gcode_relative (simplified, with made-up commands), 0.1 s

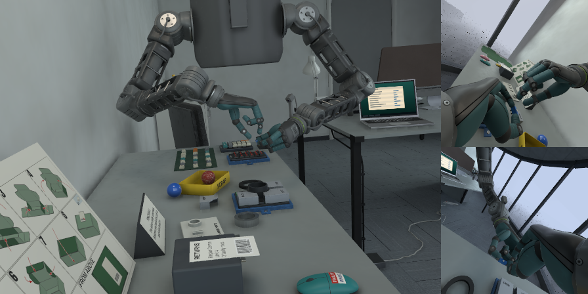R 473 -19 176, 0 31 -95, 0 95 31, 8, tips 15 31 125, 15 63 125, 7 44 74, -10 40 66. L 461 -13 140, 1 -95 -32, -100 -1 0, 8, tips 17 -30 107, 18 -61 108, 6 -45 65, -10 -42 58. Base. Camera 1637 -165 391, -98 4 -21, 6 100 -8

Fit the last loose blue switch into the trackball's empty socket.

T1 G91 G1 X-3.5 Y0.3 Z-2.0 A0.0 B0.0 C0.0 S7.2
T2 G91 G1 X0.0 Y0.0 Z0.0 A0.0 B0.0 C0.0 S3.9
